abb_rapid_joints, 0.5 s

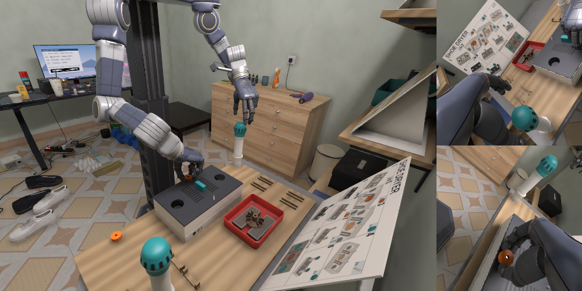R joints 47 21 -45 77 52 -94 -92, 420 -191 102, 0 1 -100, 0 100 1, 21, tips 14 28 124, 23 63 125, 7 65 125, -10 40 62, -21 39 56. L joints 60 36 -94 120 23 -78 25, 410 88 240, 0 0 -100, -91 42 0, 88, tips 15 4 125, 24 -98 126, 7 -98 125, -10 -40 66, -21 -39 59. Torso joints 763. Base. Camera 864 -536 529, -59 65 -48, 73 69 4
T_ROB_R: MoveAbsJ [47.1,21.2,-44.7,76.9,52.0,-94.3,-91.8], vmax, fine, tool0;
T_ROB_R: g_MoveTo 21.1;
T_ROB_R: Set_thumb [14.2,28.1,124.2];
T_ROB_R: Set_index [23.5,63.4,124.9];
T_ROB_R: Set_middle [6.6,64.8,125.1];
T_ROB_R: Set_ring [-9.6,40.3,62.3];
T_ROB_R: Set_little [-20.7,39.0,56.5];
T_ROB_L: MoveAbsJ [59.8,36.2,-93.9,120.2,23.3,-78.1,25.4], vmax, fine, tool0;
T_ROB_L: g_MoveTo 87.7;
T_ROB_L: Set_thumb [14.8,4.4,124.5];
T_ROB_L: Set_index [24.1,-98.4,125.6];
T_ROB_L: Set_middle [6.7,-98.3,125.4];
T_ROB_L: Set_ring [-9.9,-40.3,65.8];
T_ROB_L: Set_little [-21.3,-38.7,59.2];
Set_torso [763.1];
Set_base [0.0,0.0,0.0];

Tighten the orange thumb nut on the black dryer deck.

T_ROB_R: MoveAbsJ [53.2,2.8,-39.1,93.0,35.5,-79.1,-66.1], vmax, fine, tool0;
T_ROB_R: g_MoveTo 5.0;
T_ROB_R: Set_thumb [16.2,37.2,122.2];
T_ROB_R: Set_index [23.1,58.7,124.3];
T_ROB_R: Set_middle [6.0,59.1,123.3];
T_ROB_R: Set_ring [-9.5,41.1,57.6];
T_ROB_R: Set_little [-20.7,40.0,53.2];
T_ROB_L: MoveAbsJ [59.4,36.3,-93.7,119.8,23.3,-78.1,25.4], vmax, fine, tool0;
T_ROB_L: Set_thumb [14.9,4.3,124.5];
T_ROB_L: Set_index [24.0,-98.5,125.6];
T_ROB_L: Set_middle [6.6,-98.4,125.4];
T_ROB_L: Set_ring [-10.0,-40.2,65.4];
T_ROB_L: Set_little [-20.7,-38.9,58.4];
Set_base [0.1,0.0,0.0];
